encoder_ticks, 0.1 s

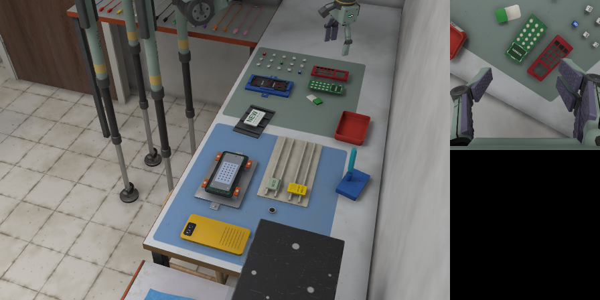R joints -44 107 76 91 73 103 93, 743 -35 179, 0 0 -100, -59 80 0, 90. Torso joints 606. Base. Camera 812 -1380 926, -24 69 -69, 95 32 -1
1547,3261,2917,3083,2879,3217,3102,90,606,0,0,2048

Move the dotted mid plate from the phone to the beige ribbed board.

1589,3269,2927,3121,2865,3195,2974,67,606,0,0,2048
